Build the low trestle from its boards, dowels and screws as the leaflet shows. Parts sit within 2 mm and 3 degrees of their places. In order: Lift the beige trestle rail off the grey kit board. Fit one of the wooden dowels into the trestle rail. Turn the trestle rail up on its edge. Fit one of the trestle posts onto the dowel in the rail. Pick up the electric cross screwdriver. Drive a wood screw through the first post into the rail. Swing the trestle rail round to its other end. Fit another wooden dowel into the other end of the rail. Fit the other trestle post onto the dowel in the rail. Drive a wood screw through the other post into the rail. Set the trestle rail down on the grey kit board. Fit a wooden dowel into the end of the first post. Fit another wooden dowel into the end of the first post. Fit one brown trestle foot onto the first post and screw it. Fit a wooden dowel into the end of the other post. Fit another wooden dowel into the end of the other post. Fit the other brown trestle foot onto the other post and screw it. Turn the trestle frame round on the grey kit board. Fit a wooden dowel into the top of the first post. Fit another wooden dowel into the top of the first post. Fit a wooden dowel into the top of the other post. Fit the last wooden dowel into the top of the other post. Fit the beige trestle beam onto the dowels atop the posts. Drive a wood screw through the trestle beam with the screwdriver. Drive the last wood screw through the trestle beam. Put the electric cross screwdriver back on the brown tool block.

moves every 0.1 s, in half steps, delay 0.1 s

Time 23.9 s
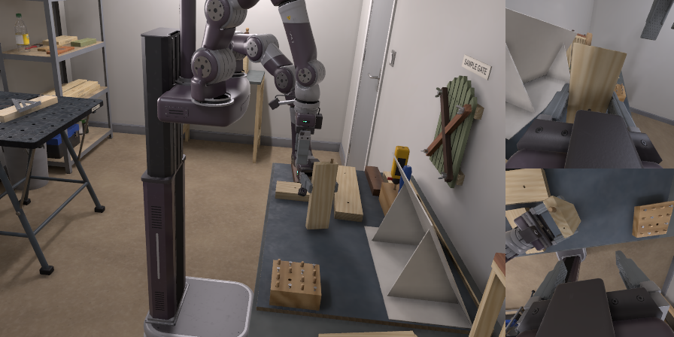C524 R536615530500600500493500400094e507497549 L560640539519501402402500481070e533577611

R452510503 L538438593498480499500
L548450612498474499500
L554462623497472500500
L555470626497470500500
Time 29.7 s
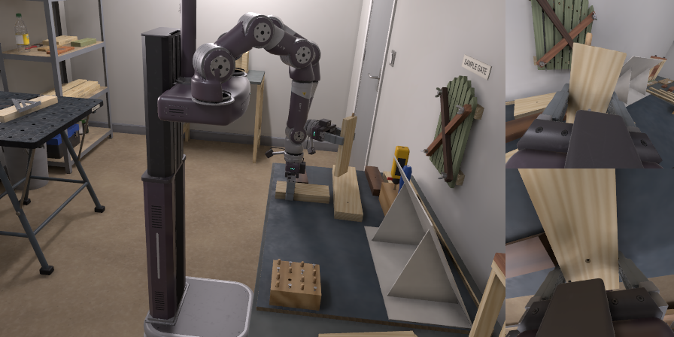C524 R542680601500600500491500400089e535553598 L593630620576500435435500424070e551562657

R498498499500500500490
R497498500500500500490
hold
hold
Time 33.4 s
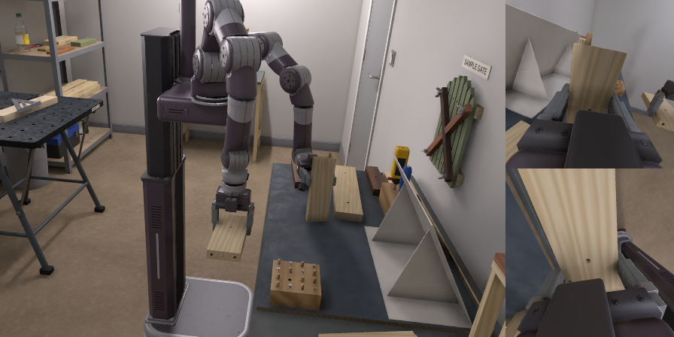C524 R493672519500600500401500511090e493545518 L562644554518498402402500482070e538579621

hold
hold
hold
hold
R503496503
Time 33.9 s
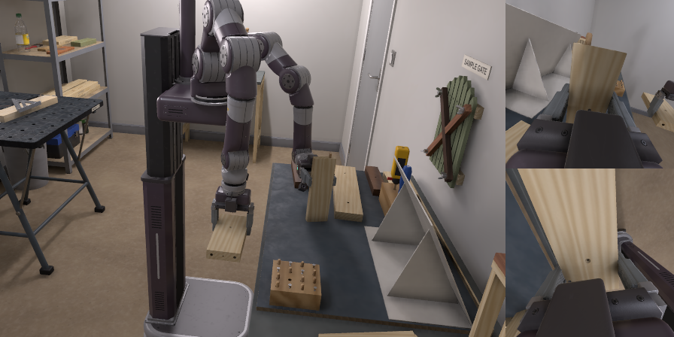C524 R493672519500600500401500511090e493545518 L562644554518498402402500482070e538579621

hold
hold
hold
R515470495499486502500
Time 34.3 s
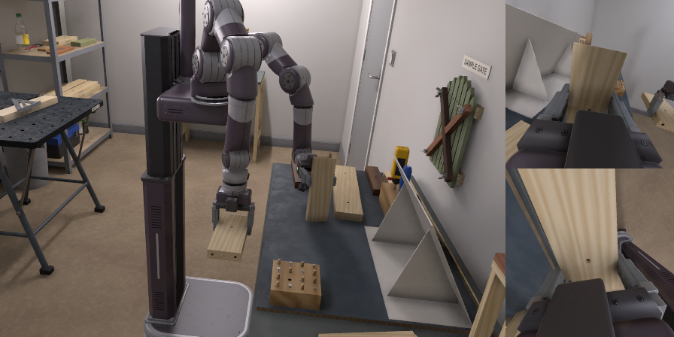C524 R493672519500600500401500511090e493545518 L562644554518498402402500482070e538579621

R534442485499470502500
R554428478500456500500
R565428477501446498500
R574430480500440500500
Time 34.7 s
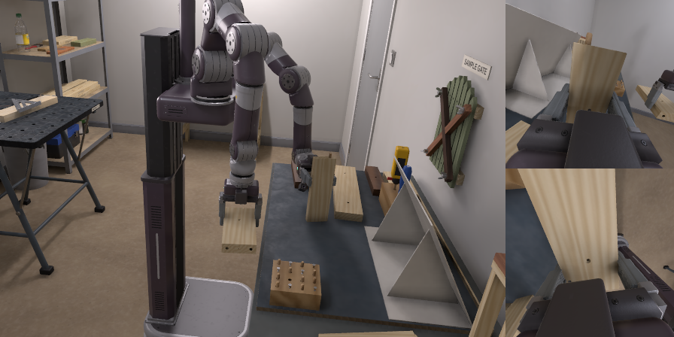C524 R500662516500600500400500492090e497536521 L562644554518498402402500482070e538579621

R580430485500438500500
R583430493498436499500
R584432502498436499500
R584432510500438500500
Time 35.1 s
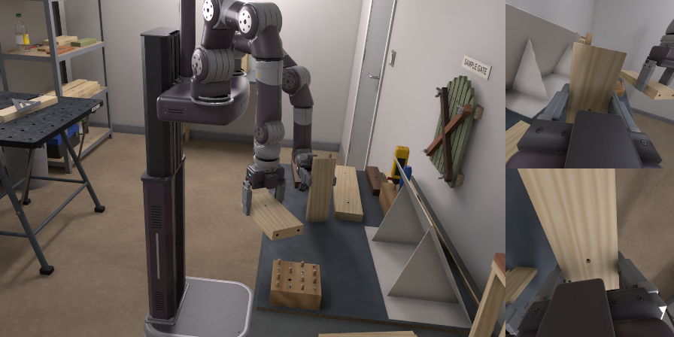C524 R516648513499600500414499449090e504524529 L562644554518498402402500482070e538579621

R583430517501438498500
R581430526501436498500
R579430532501436498500
R575432539501438498500
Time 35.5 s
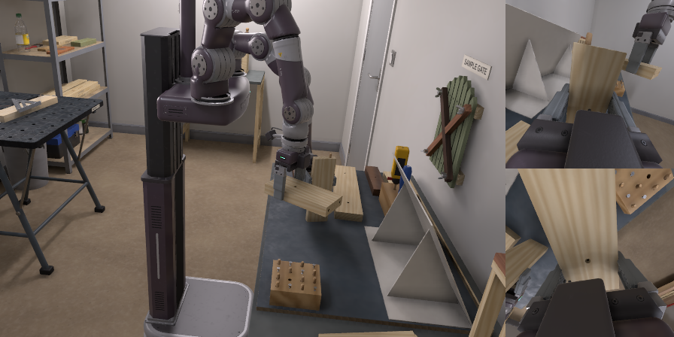C524 R533634517499600499445499416090e509515538 L562644554518498402402500482070e538579621

R574432546500438497500
R566436553500438497500
R559444554501442498500
R544464550501452498500
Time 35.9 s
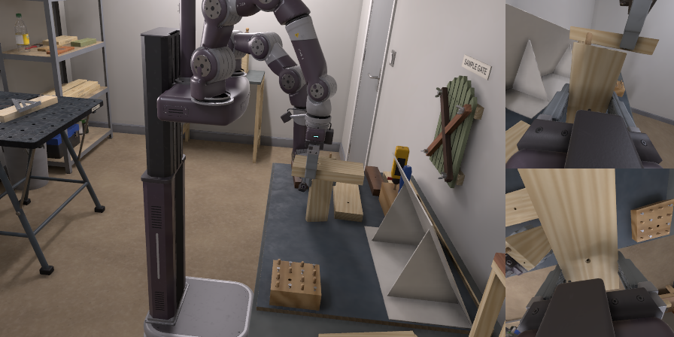C524 R548621526500600499488499401090e512508547 L562644554518498402402500482070e538580621

R531484541501464498500
R517494526501478498500
R509496514501488498500
R505496507
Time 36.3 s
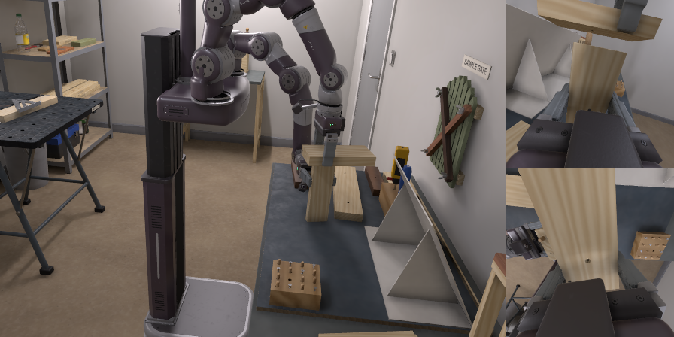C524 R555616535500600500515500401090e513506552 L562644554518498402402500482070e538579621

hold
hold
hold
hold
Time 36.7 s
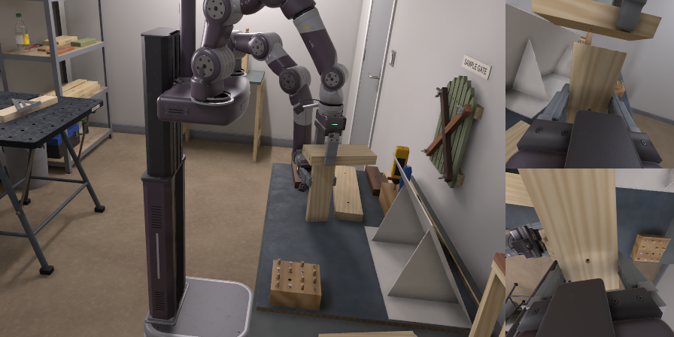C524 R556616535500600500517500401090e514506553 L562644554518498402402500482070e538579621

hold
hold
R496498502
hold
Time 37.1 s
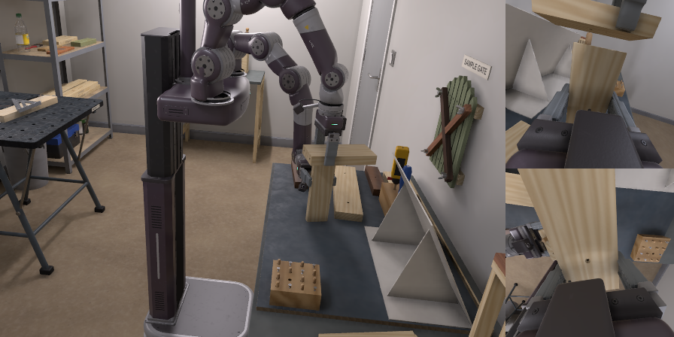C524 R556616535500600500517500401090e514506553 L562644554518498402402500482070e538579621

R499496502
hold
R499496507
R493496532498498499500
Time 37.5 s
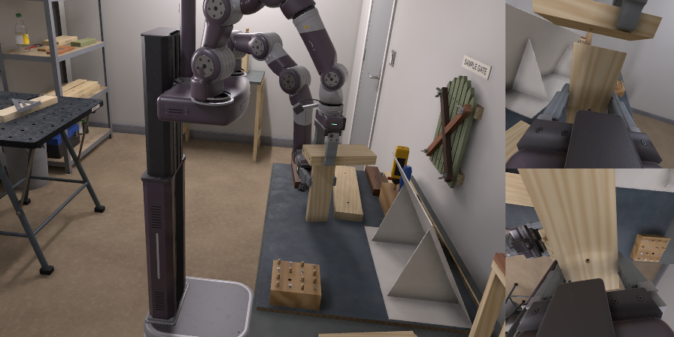C524 R556616535500600500517500401090e514506553 L562644554518498402402500482070e538579621

R488496559
R486498573 L497504503
R485498572501498498500
R488500556
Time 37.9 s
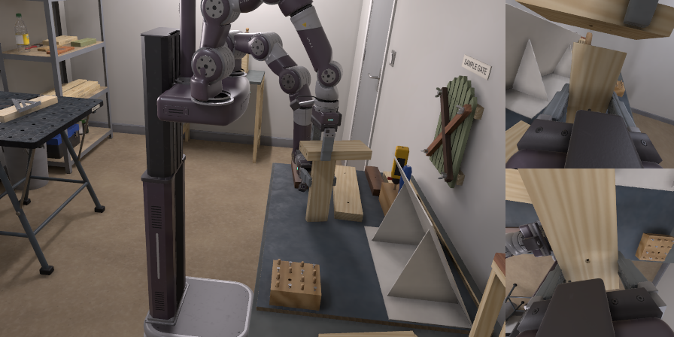C524 R554616545500600499518499402090e512505558 L562644554518497402402500482070e538580621

R491502540
R496506523
R498510511500500500500
R498512506
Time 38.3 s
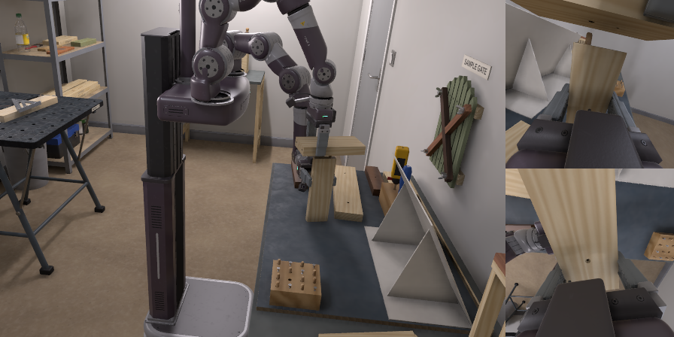C524 R553617554501600499519499402090e511504562 L562644554518498402402500482070e538579621

R497512503
R499512502
R499512502
R499506502
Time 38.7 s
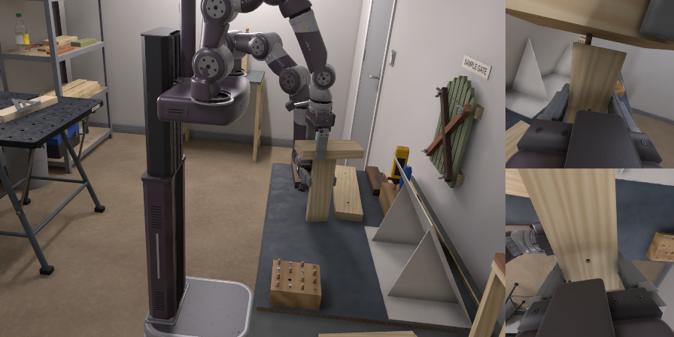C524 R553620555500600499519499402090e513506562 L562644554518498402402500482070e538579621

hold
hold
R499498502
R499498502500500500510
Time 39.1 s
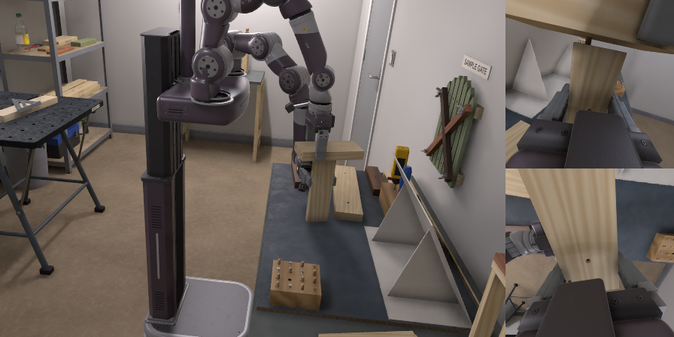C524 R553621555501600499519499402090e514506562 L562644554518498402402500482070e538580621

hold
R499498502
hold
R502498501
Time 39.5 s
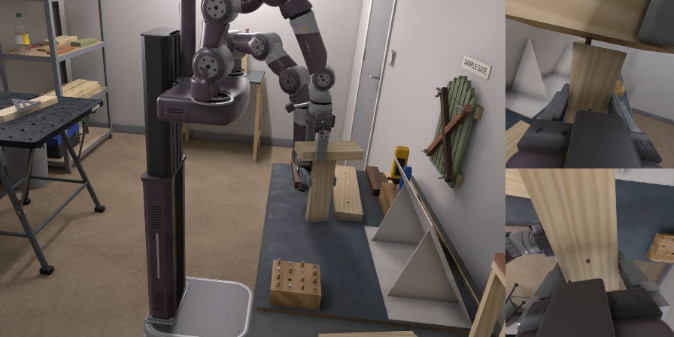C524 R553621555501600499519499402094e514506562 L562644554518498402402500482070e538579621

R519498506
R540498509
R552498511
R549498511
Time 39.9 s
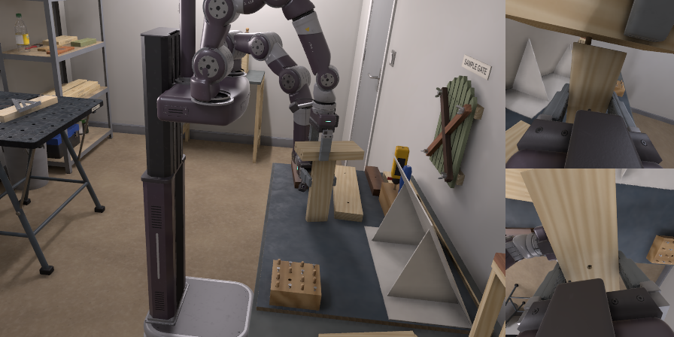C524 R557621555501600499519499402094e516507562 L562644554518498402402500482070e538579621

R530498508
hold
hold
R497498500500500500460
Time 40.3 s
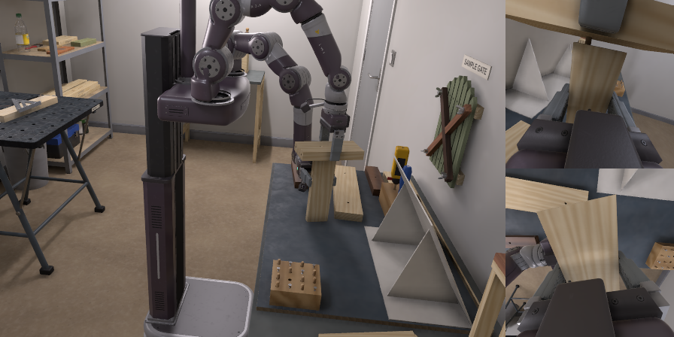C524 R564621557501600499519499402094e520510563 L562644554518498402402500482070e538579621

R499498502500500500460
R499498502500500500460
R499498502500500500490
R499498502500500500490
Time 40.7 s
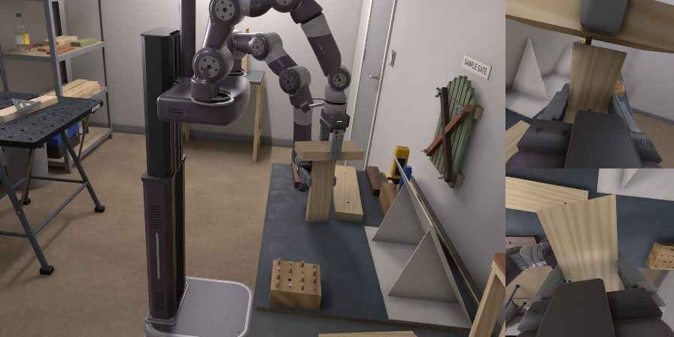C524 R564621557500600499519499402089e520510563 L562644554518498402402500482070e538579621

R499502502500500500490
R499508502
R499512502
R499516502
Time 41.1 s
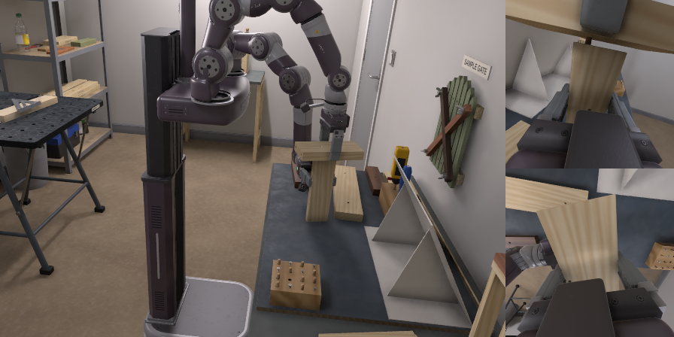C524 R564621557500600499519499402090e520510563 L562644554518498402402500482070e538580621

R499518502
R499520502
R499522502
R499524502
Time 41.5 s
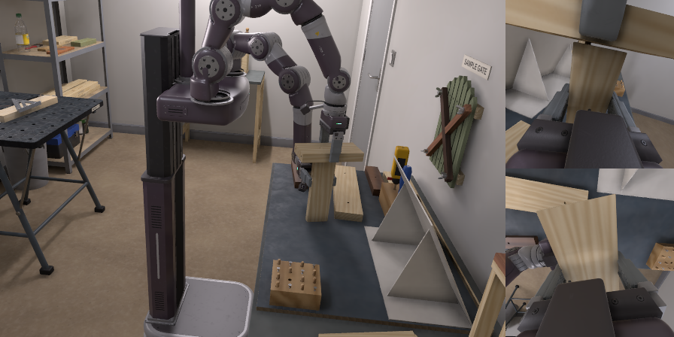C524 R564623557501600499519499402090e521511563 L562644554518498402402500482070e538580621

R499528502
R499530502
hold
hold
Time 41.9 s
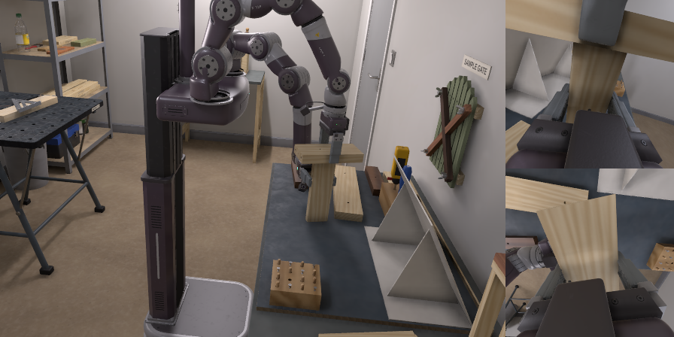C524 R564623557501600499519499402090e522511563 L562644554518498402402500482070e538580621

hold
hold
R499532502
R499534502
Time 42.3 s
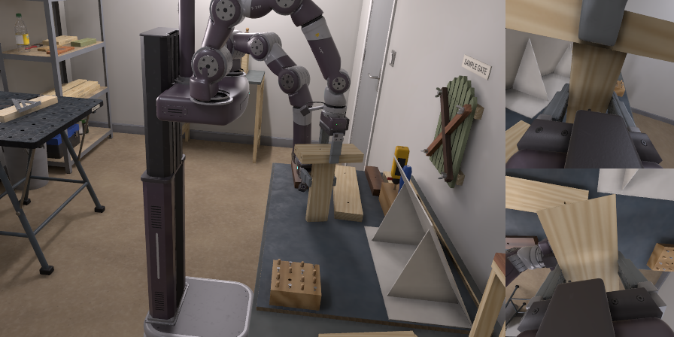C524 R564623557501600500519500402090e522512563 L562644554518498402402500482070e538580621

R499536502
R500538500
hold
R500540500
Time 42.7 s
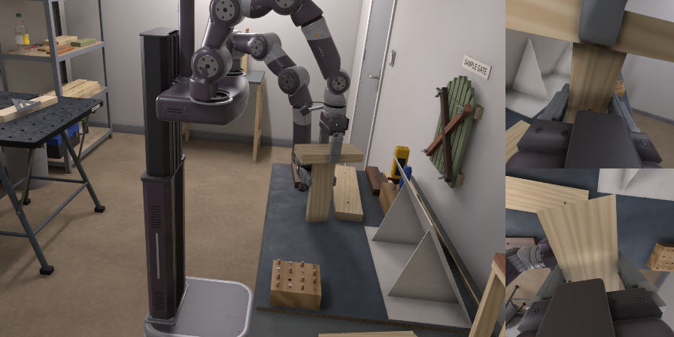C524 R564623557501600499519499402090e522512563 L562644554518498402402500482070e538580621

hold
hold
R504502498 L504502498500500500500
hold
hold
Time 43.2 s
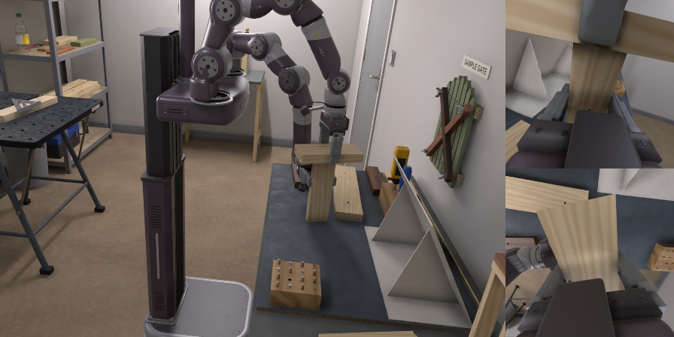C524 R564623557501600500519499402090e521512563 L562644554518498402402500482070e538580621

L499502502
hold
R499502502500500500510
hold
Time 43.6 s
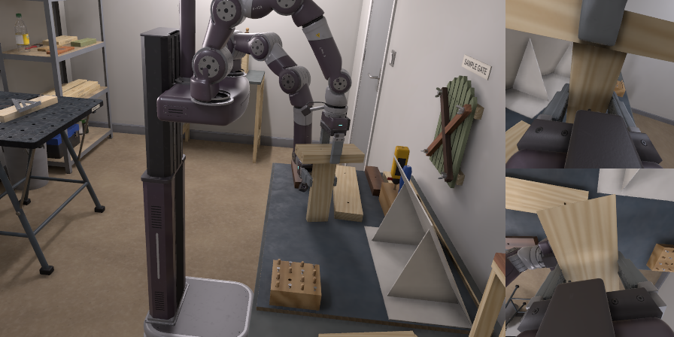C524 R564623557500600500519500402091e522512563 L562644554518498402402499482070e538580621

hold
hold
hold
hold
hold
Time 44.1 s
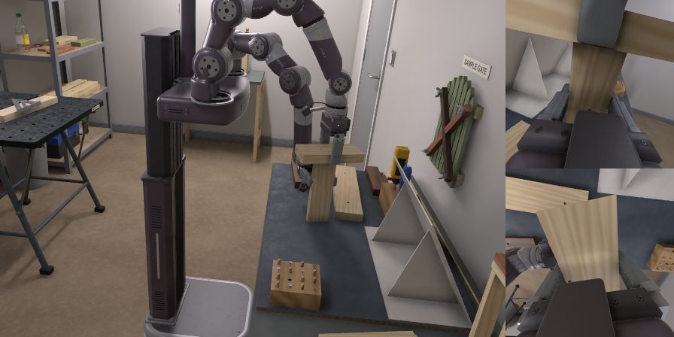C524 R564624557500600500519500402094e522512563 L562644554518498402402500482070e538580621

hold
R496476502
R497452503498502499500
R515438513497504495500
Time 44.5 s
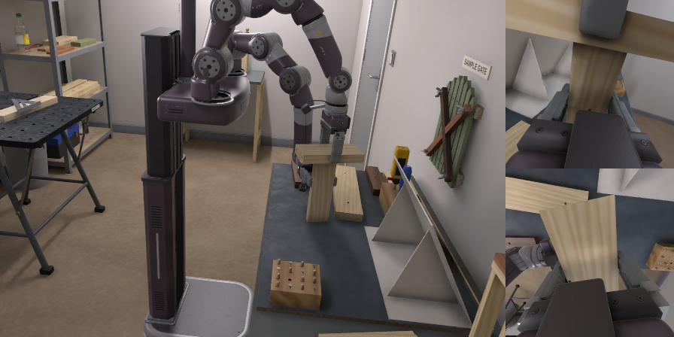C524 R564620557501600500519499402094e521511563 L562644554518498402402499482070e538579621

R540442524497506492500
R578462539496510486500
R607486549496512480490
R621502556499514477500
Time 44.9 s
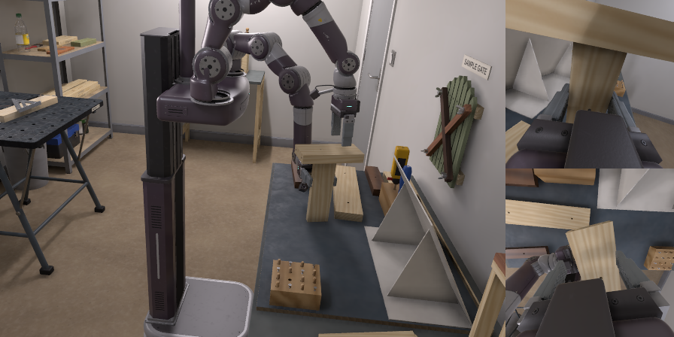C524 R576611563508600497512496401093e519506566 L562644554518498402402500482070e538580621

R624512559500514476493
R621516559500514476500
R621518559501516474500
R620520558504516474500
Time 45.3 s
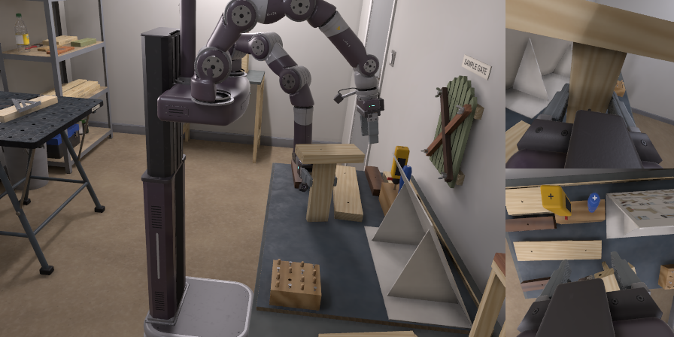C524 R602613574523597494501494400077e530516573 L562644554518498402402499482070e538579621

R615522554506514476500
R602520547507510477500
R580516539506508481497
R545510524503506487497
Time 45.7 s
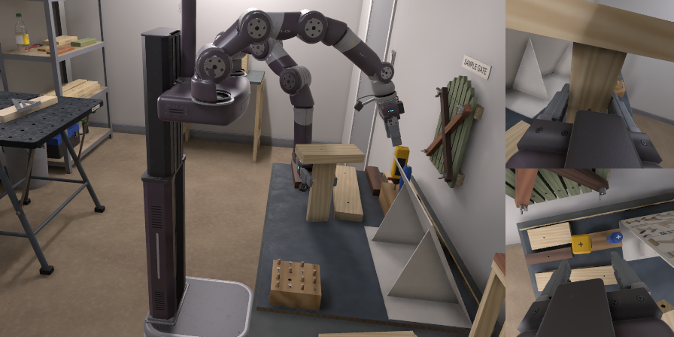C524 R624617585537593495491498400077e540531579 L562644554518498402402499482070e538579621

hold
hold
R498498499
hold
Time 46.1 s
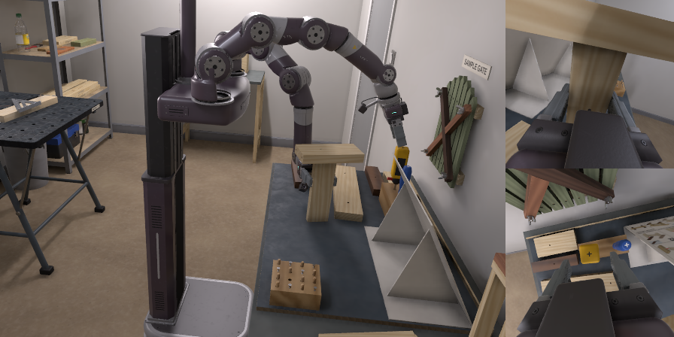C524 R628618587541591495489500401074e543535581 L562644554518498402402500482070e538579621

hold
hold
hold
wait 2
R498498499
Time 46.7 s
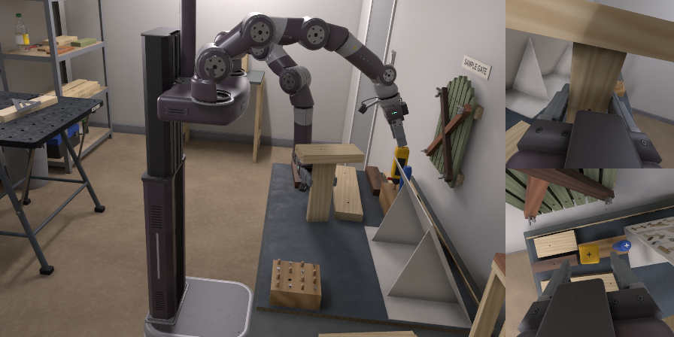C524 R628618587541591495489500401074e543535581 L562644554518498402402500482070e538579621

hold
hold
hold
R506524500500506500500
R511546499500512500500
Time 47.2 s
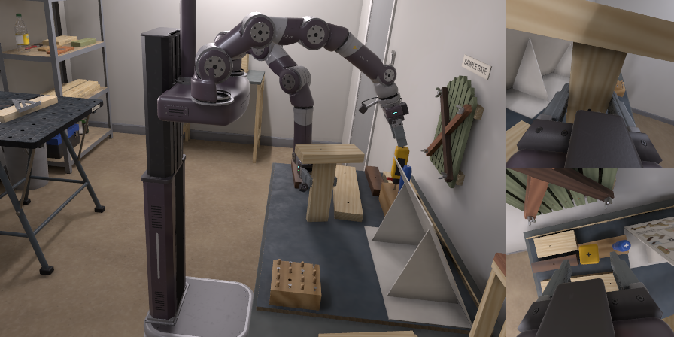C524 R628618587541591495489500401074e543535580 L562644554518498402402500482070e538579621

R513554498500510500500
R511544499500508500500
R510538498
R508534499
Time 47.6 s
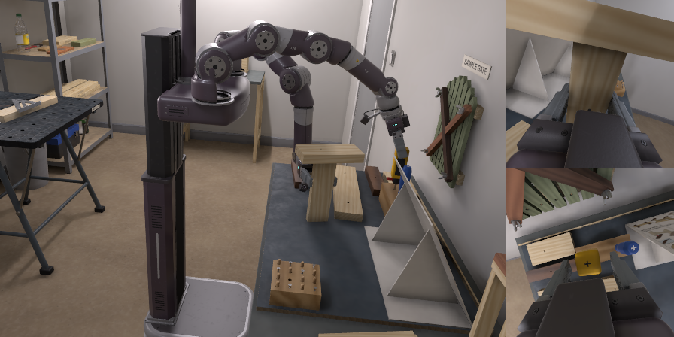C524 R631629586540592492481500402074e546545581 L562644554518498402402499482070e538579621

R510534498
R511532499
R510532498
R508530499
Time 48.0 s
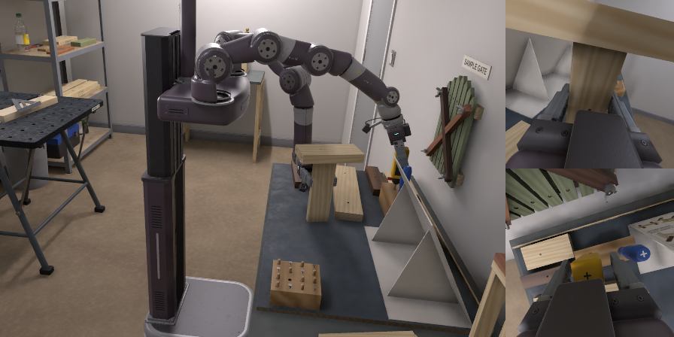C524 R634636586540591492481500402074e548554581 L562644554518498402402500482070e538579621

R504520498
R500506500
hold
R499496502500500500460
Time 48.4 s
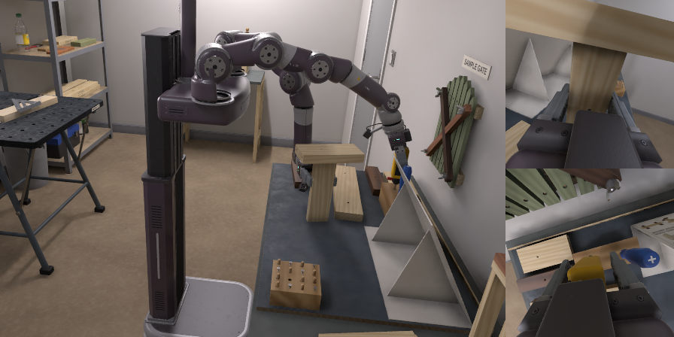C524 R635640586540591492481500402074e549560581 L562644554518498402402500482070e538579621

R499498502500500500460
R497498500500500500460
R497500500501500498490
R497500500501500498490
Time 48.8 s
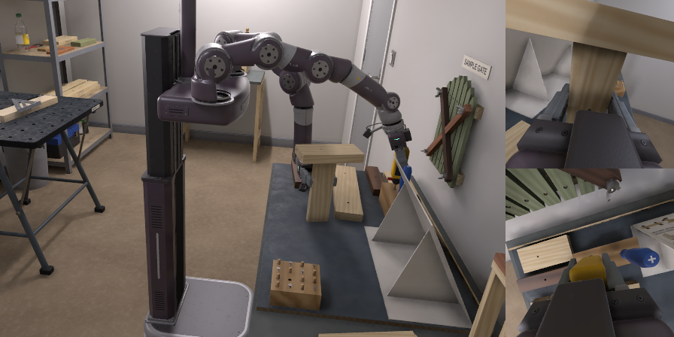C524 R635640586540591492481500402046e549560581 L562644554518498402402500482070e538579621

R499500502500500500490
hold
hold
hold
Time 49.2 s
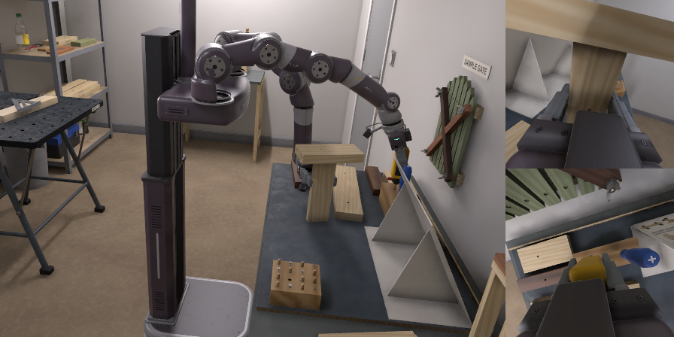C524 R635640586540591492481500402046e549560581 L562644554518498402402500482070e538580621

hold
hold
R498480499
R497462500
R499442502
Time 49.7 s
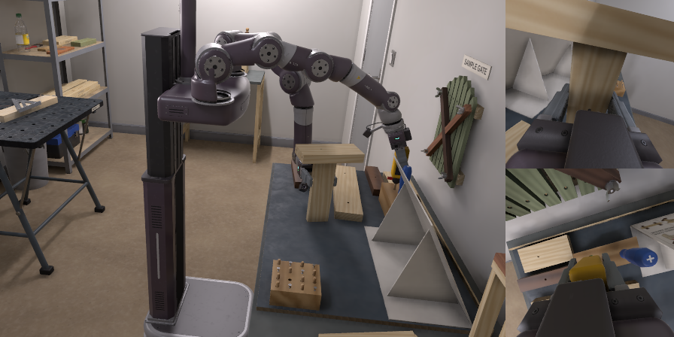C524 R635638586540591492481500402046e549559581 L562644554518498402402499482070e538579621

R499434502
R498422506
R494410510500502500500
R482396508500508500500
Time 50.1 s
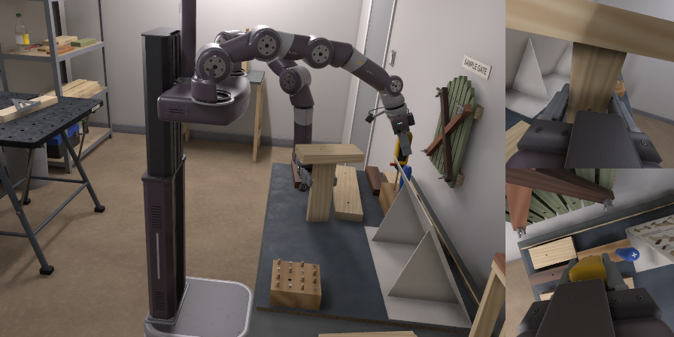C524 R635624586540591492481499402046e548549581 L562644554518498402402500482070e538579621

R464390498500514500500
R446398468500520500500
R431414439499524502500
R424432417499528502500
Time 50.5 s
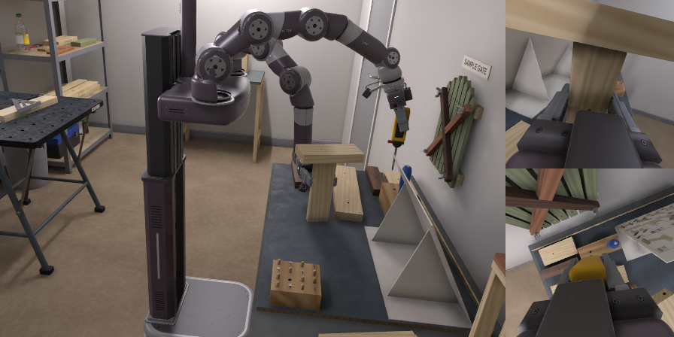C524 R627603583539591488470500405046e541529581 L562644554518497402402499482070e538580621

R422446404499530502500
R421458399499528502500
R421466396499528502500
R422474394499528502500
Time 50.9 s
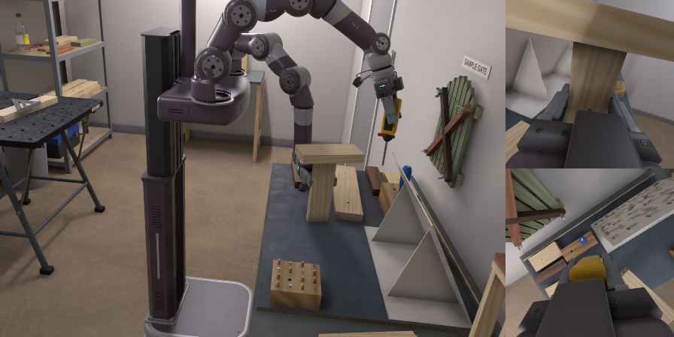C524 R611593563536591480452500412046e529513573 L562644554518498402402500482070e538580621

R422480394499528502500
R424484393500526503500
R425488391500526503500
R425494391499526502500
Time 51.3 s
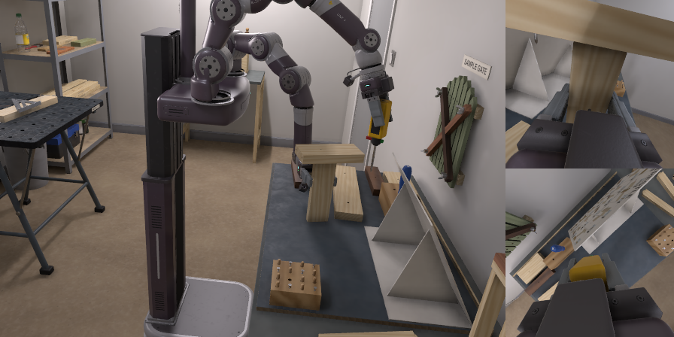C524 R596590540531591474437500423046e518504565 L562644554518498402402500482070e538580621

R425498391499526502500
R428500391499526502500
R428504391499526502500
R431510391500524500500
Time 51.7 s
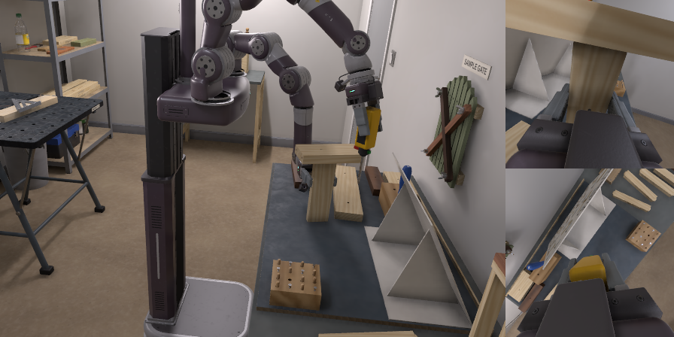C524 R581590517525592469424499436046e511501556 L562644554518498402402500482070e538580621

R431514391500522500500
R431518391500522500500
R434522391499522502500
R436530391499522502500
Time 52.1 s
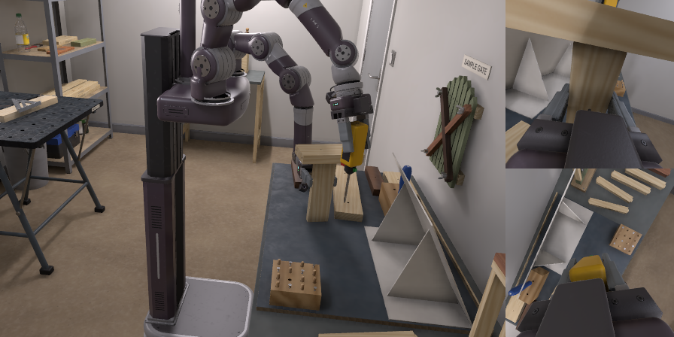C524 R567595494520592466414500449046e508502547 L562644554518498402402500482070e538579621

R439536393500520500500
R442544396498518499500
R445550399498518499500
R453562405500516500500
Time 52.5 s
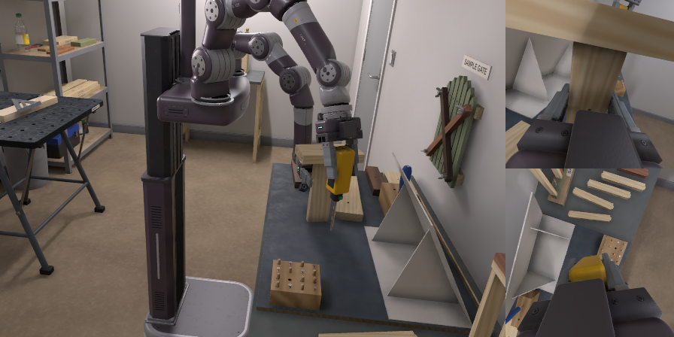C524 R555604471516592464408500461046e507508534 L562644554518498402402500482070e538579621

R462566413499512502500
R472564432497508500500
R481554452
R490534472498502499500
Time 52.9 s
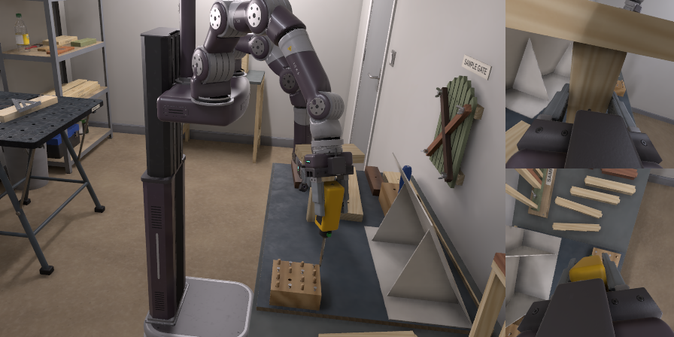C524 R548618454512592464405500468046e509520521 L562644554518498402402500482070e538579621

R495516488
R495504496
hold
hold
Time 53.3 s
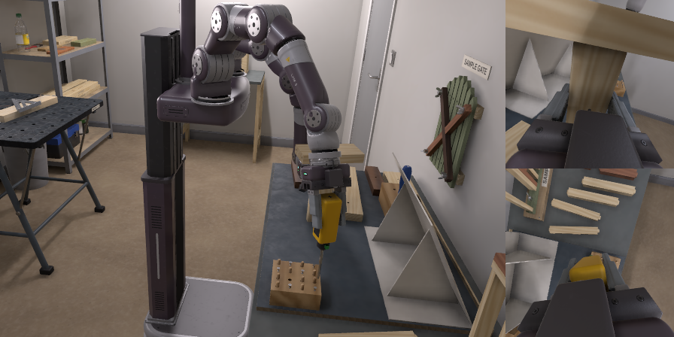C524 R547622451513592463405500468046e509525517 L562644554518498402402500482070e538580621

R499498502
hold
hold
hold
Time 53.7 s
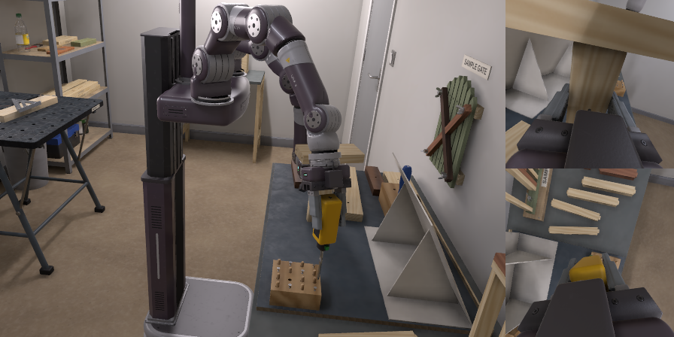C524 R548622451513592463405500468046e509526517 L562644554518498402402500482070e538579621

hold
R499494504
hold
hold
